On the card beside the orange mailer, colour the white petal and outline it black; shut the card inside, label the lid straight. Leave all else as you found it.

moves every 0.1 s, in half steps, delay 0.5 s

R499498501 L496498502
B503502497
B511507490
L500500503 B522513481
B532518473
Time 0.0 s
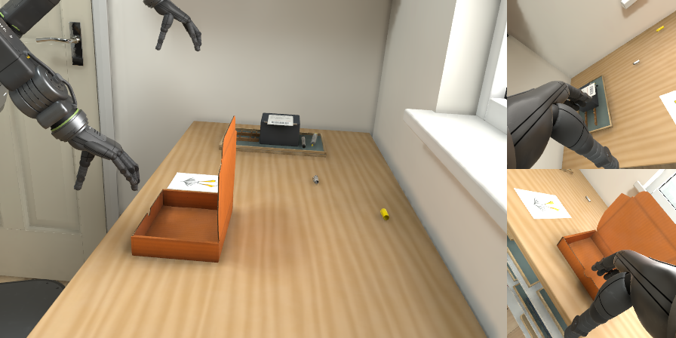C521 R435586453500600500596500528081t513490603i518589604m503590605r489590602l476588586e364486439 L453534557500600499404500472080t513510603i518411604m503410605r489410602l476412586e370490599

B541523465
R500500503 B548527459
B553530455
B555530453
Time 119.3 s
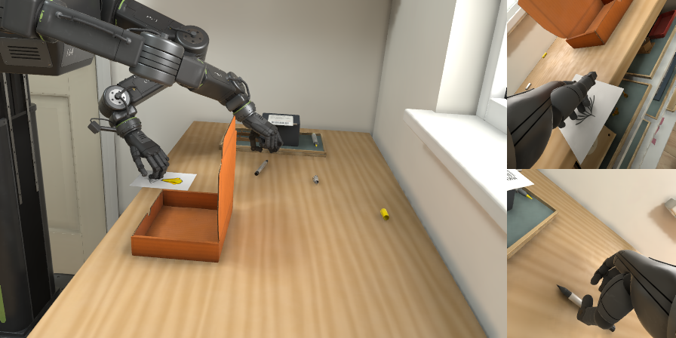C521 R512601553506600504597495475009t514524590i515555592m505536562r492534555l482533550e450533495 L435611522501600500412501548000t554419567i519432588m504430593r489434589l474442577e456536588

L499444501e508434488
L499466501m500500499
L497484500
hold
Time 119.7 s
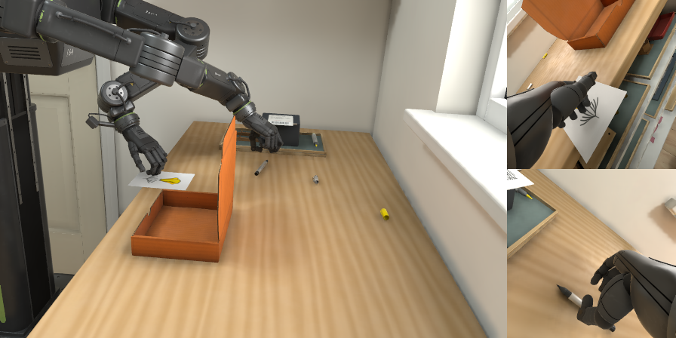C521 R512601553506600503597495475009t514524590i515555592m505536562r492534555l482533550e450533495 L435605522500600500412500548000t554419567i519432588m504430595r489434589l474442577e458526585

hold
hold
hold
hold
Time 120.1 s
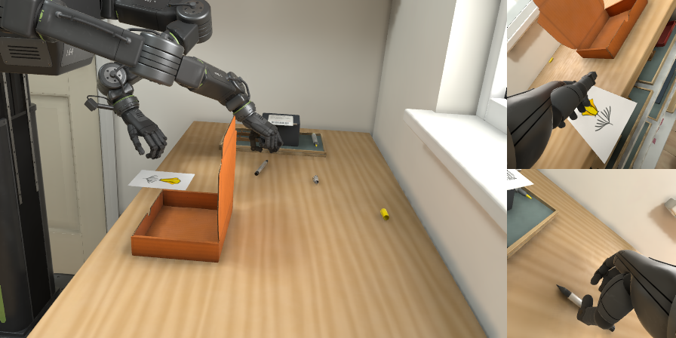C521 R512601553506600503597495475009t514524590i515555592m505536562r492534555l482533550e450533495 L435596522500600500412500548000t554419567i519432588m504430594r489434589l474442577e459518583

R499498499
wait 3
Lt502502502i500500502
Lt510518512i499495509m499508497r500504499l500501500
Lt505544528i496487516m500522488r501517492l501506498
Lt482567535i495485513m501529477r502528480l504518489
Lt453573525i495488506m501523476r502526471l507522479
Lt455551511i497492500r502515476l505517478
Lt471528499m500503493l506508484
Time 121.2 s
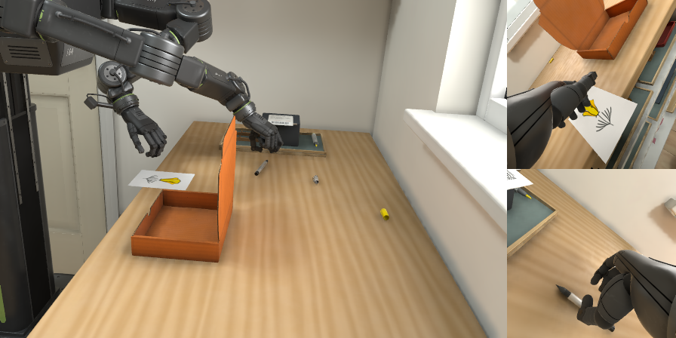C521 R512601553506600503597495475009t514524590i515555592m505536562r492534555l482533550e450533494 L435596522500600500412500548000t556421568i519432589m504430593r489434589l474442577e459518583

Lt488511497m500502495l504502493
Lr500500498l502501497
Lr500500499l501500499
hold
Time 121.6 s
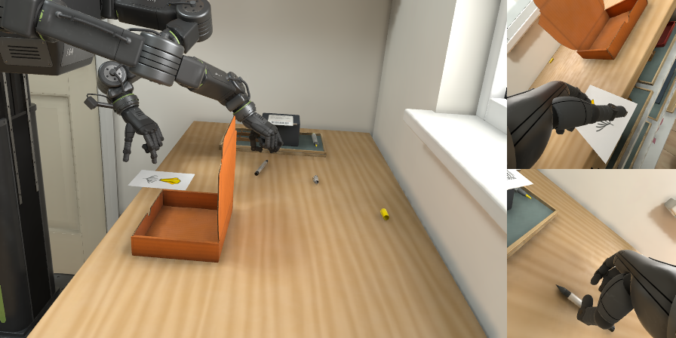C521 R512601553506600503597495475009t514524590i515555592m505536562r492534555l482533550e450533494 L435596522500600500412500548043t533493606i514414604m505460569r491464564l476463562e459518583

hold
hold
hold
hold
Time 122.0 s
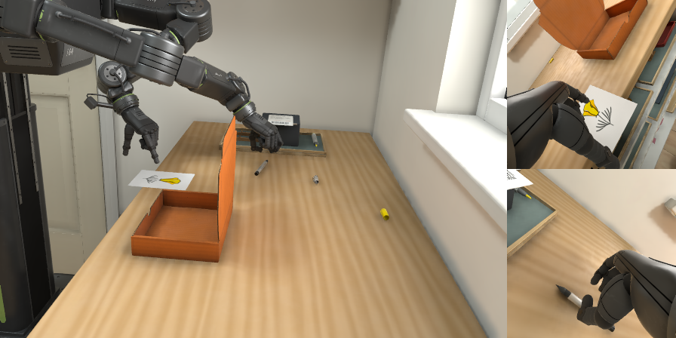C521 R512601553506600503597495475009t514524590i515555592m505536562r492534555l482533550e450533494 L435596522500600500412500548061t513511603i513411604m505463562r492466556l482467550e459518583

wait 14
R495474488
R493450472
R477436448500492500500
R460436427497484500500
R441446413496474502500e485456375
R431456406496470502500e474458373 L501498501t500493501i500508501
R425464404496468502500e461458372 L522492511501498499500t500489499i500514495
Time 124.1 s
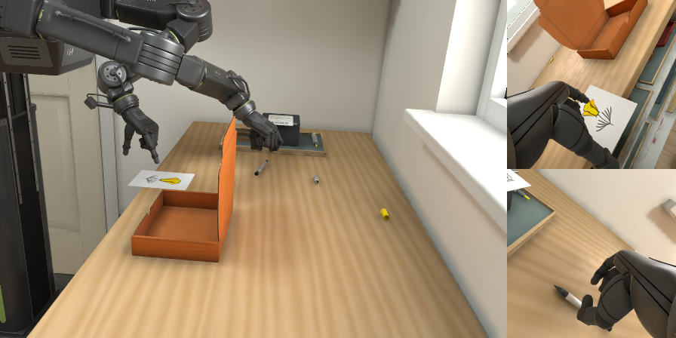C521 R512597551506600504597495475009t514524590i515555592m505536562r492534555l482533550e451531491 L435596522500600500412500548061t513511603i513411604m505463562r492466556l482467550e459518583

R423468403495468503500 L544484523503496497500t500486494i500516489e508480539
R423472403496468504500 L562476533505494497500t500487487i500512487
R425474401496470504500 L570474538507494495500t500490488i500510492
R426476400496472504500 L576472541507494495500t500489492i501510497
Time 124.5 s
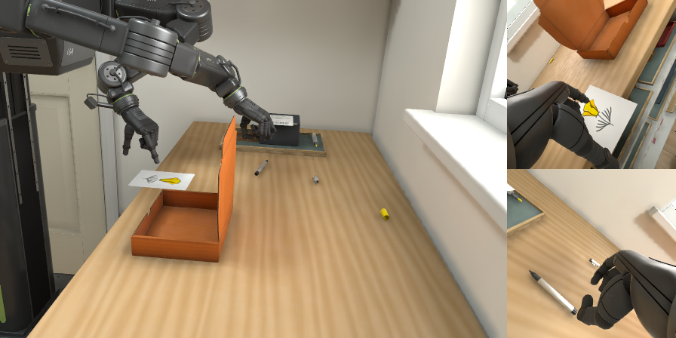C521 R503587536507600503599494488009t514524590i515555592m505536562r492534555l482533550e449524470 L435596522500600500412500548059t513509603i513413604m505463562r492466556l482467550e459518583

R426482397496474504500 L579474541507494495500t500490497i501511499
R427486395498474506500e394474406 L582478538508492494500t501489499i501510500
R427488395499476507500e383472412 L583482533508492494500t502490500i501505500
R431488396499478507500 L585490530508492494500t501493500i500504500
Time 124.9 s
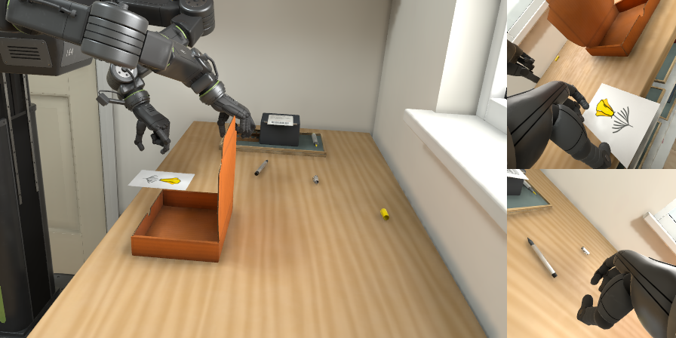C521 R490581518506600501599494508009t514524590i515555592m505536562r492534555l482533550e438518447 L445593527502600503411500546032t513492593i513432592m505463562r492466556l482467550e460513591

R433490401499480507500 L587496526508492494500t500501500i500502499
R444492416499484504500 L588504522508492494500t499504499i501505498m500500499r500500498l500500499
R455494433499486504500 L589510517508492494500t500501500i500501500m500500501r500500499l501500500
R474496461 L589514514508492494500t501497500m500500501r500500501e501524511
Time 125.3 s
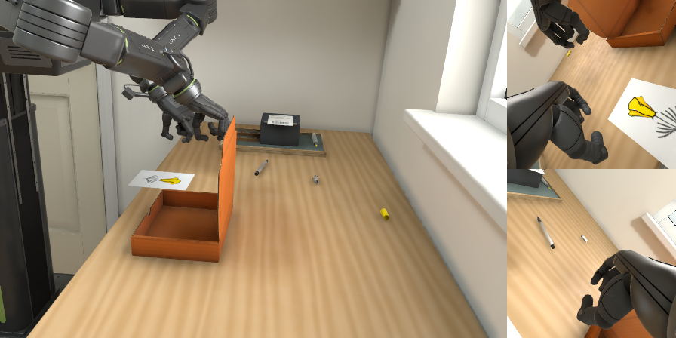C521 R477579499503600500597497524009t514524590i515555592m505536562r492534555l482533550e419513429 L460589534504600508409501542013t514479590i514444592m505463562r492466556l482467550e461506601

R488498484 L589516514509492492500m500500501r500500501e502534504
L589516514508492491500t500499500i500502500e503532503
L589514514508492491500t500499500i500499500e500538500
L587514513507492493500i500499500e500544494
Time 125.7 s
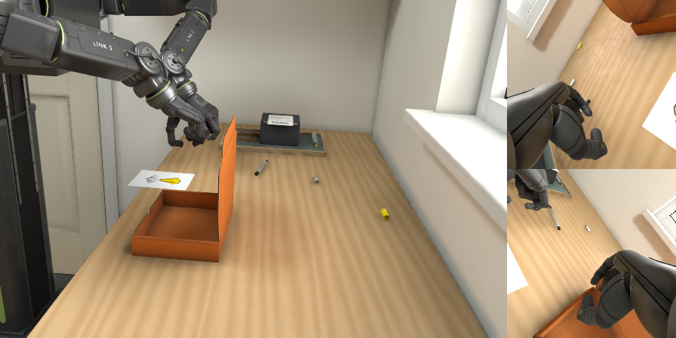C521 R467577483501600500594499535009t514524590i515555592m505536562r492534555l482533550e398512420 L476589538507599513407501537012t514480590i515447590m505463562r492466555l482467550e460505604

L586516512508492494500t500499500e498550493
L573524511508494494500e496546489
L554532508505496494500e496542483
L530538505
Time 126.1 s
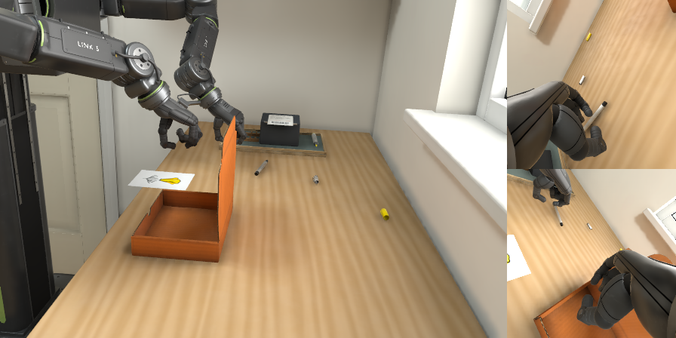C521 R465577481500600500593500536009t514524590i515555592m505536562r492534555l482533550e395511419 L493592540510598519406503533009t515477590i515447591m505464562r492466556l483467550e461511605

L511538502
L500528500e496530496
hold
hold
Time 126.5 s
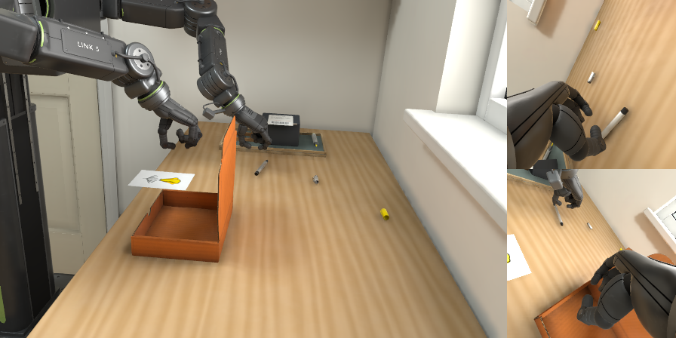C521 R465577481500600500593500536009t514524590i515555592m505536562r492534555l482533550e395511419 L507597542512596525404504529008t515476590i515445591m505464563r492466556l483467550e460519603

hold
hold
hold
hold
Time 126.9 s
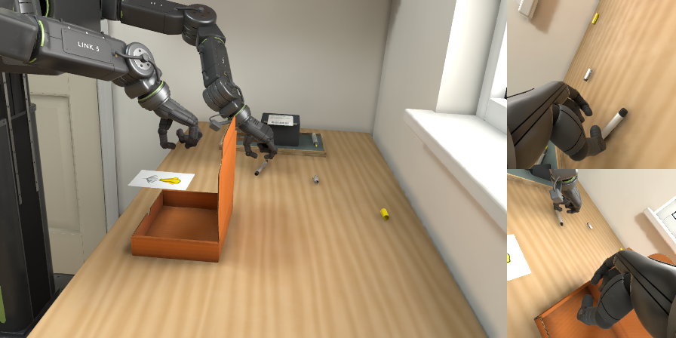C521 R465577481500600500593500536009t514524590i515555592m505536562r492534555l482533550e395511419 L509602543512596525404505529008t515476590i515445591m505464563r492466556l483467550e460524602

R497500503
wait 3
L497514500
L499528499
L497536497
L499534499
L497528500
L497524500
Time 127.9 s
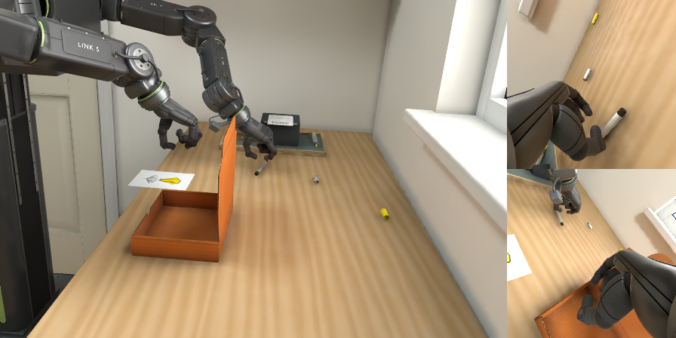C521 R465577481500600500593500536009t514524590i515555592m505536562r492534555l482533550e395511419 L509602542513596525404505529008t515476590i515445591m505464563r492466556l483467550e460524601

hold
hold
hold
Lt500496500i500505500
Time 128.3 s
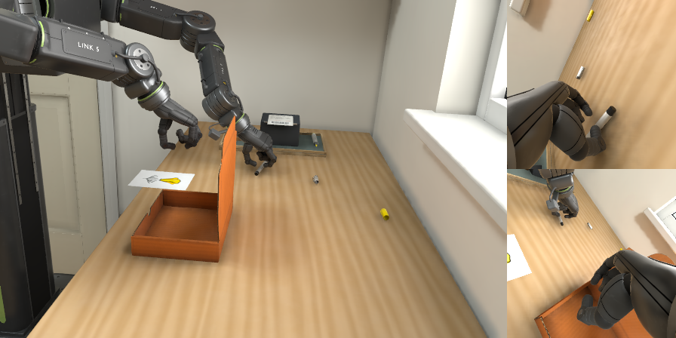C521 R465577481500600500593500536009t514524590i515555592m505536562r492534555l482533550e395511419 L509608542513596525404505529008t515476590i515445591m505464563r492466556l483467550e459529599

hold
hold
Li500505500
Lt500499500
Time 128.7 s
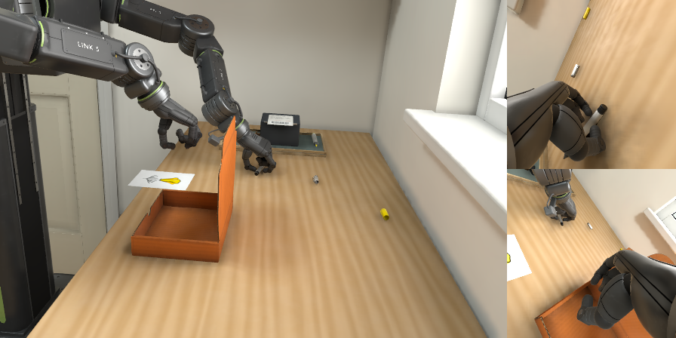C521 R465577481500600500593500536009t514524590i515555592m505536562r492534555l482533550e395511419 L509611542513596525404505529008t514475590i515445591m505464563r492466556l483467550e458530599

Lt500501500i500503500
Lt500500499i500502499m500500499l500500499
Lt501497498i501504498m500500497r500500497l500500498
Lt501496498
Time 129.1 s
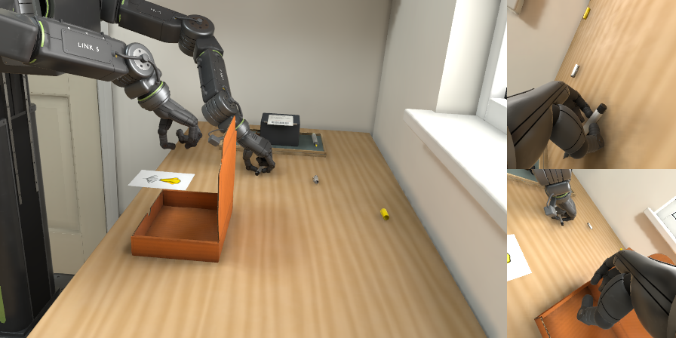C521 R465577481500600500593500536009t514524590i515555592m505536562r492534555l482533550e395511419 L509611542513596525404505529002t514472590i515450592m505464562r492466556l483467550e458530599

Lt501495498i501505498m500500497l500500498
Lt500496499i500503499m500500497r500500498l501500498
L499500501t500498500i500502500r500500498
Lm500500498r500500498l500500498
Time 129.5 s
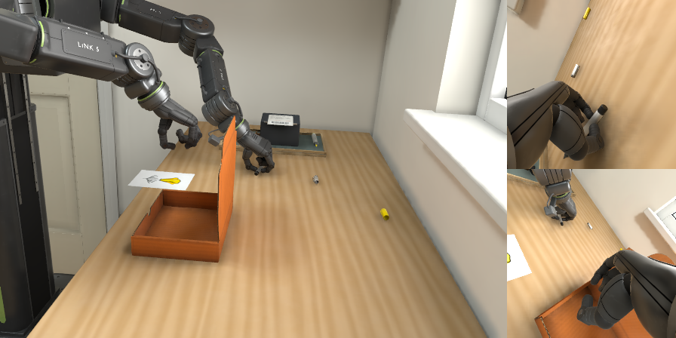C521 R465577481500600500593500536009t514524590i515555592m505536562r492534555l482533550e395511419 L509611542513596525404505529002t514472590i515452591m505464561r492466555l482467549e458530599

Lr500499499l500499499
L499496501r500499499
L499490501t501496499l500499499
L500484503t500497499r500499499
L497478503
